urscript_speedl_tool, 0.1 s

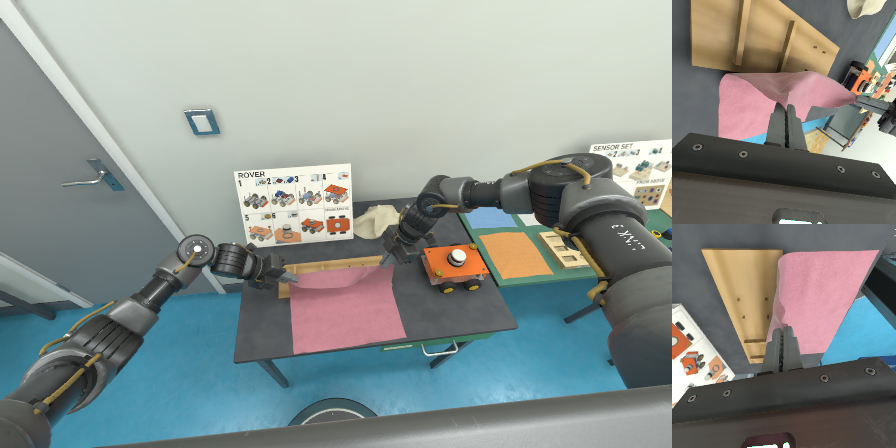R 150 694 422, -34 93 -12, 35 1 -94, 2. L -131 705 373, 65 75 15, 73 -66 17, 2. Base. Head -5 50. Camera 1629, 0 77 64, 100 0 0

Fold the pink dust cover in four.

speedl(in_tool([-0.009, 0.082, 0.018, -0.17, 0.29, -0.42]), a=5) # right
rq_move(255) # right
speedl(in_tool([-0.088, -0.007, -0.002, 0.11, -0.04, 0.06]), a=5) # left
rq_move(255) # left
set_base([0.000, 0.000, 0.00])
set_head([0.00, 0.00])
